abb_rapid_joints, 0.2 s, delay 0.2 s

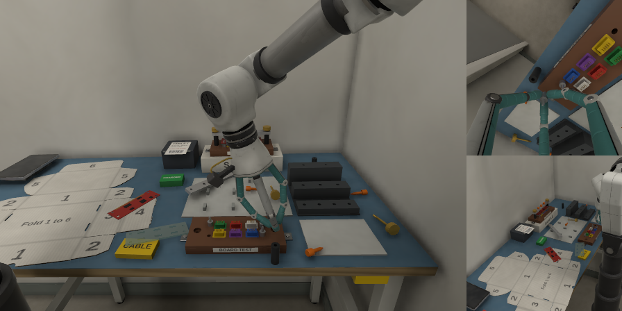R joints 72 92 -111 128 -133 70 -142, 240 -463 72, 7 -30 -95, 98 19 1, 10, tips 0 -11 199, 10 6 199, -10 5 199. Torso joints 530. Base. Camera -218 -435 435, 91 11 -41, 10 -99 -4
MoveAbsJ [71.6,92.5,-110.7,127.6,-132.7,69.9,-141.7], vmax, fine, tool0;
g_MoveTo 9.5;
Set_thumb [0.0,-11.2,198.8];
Set_index [9.8,5.5,198.9];
Set_middle [-9.6,5.2,198.8];
Set_torso [529.8];
Set_base [0.0,0.0,0.0];

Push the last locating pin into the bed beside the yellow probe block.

MoveAbsJ [70.9,75.5,-114.7,136.8,-142.1,79.7,-132.2], vmax, fine, tool0;
g_MoveTo 0.0;
Set_thumb [0.0,-4.8,196.7];
Set_index [0.2,0.3,194.9];
Set_middle [-1.5,0.3,195.7];
Set_torso [528.4];
Set_base [0.0,0.1,0.0];
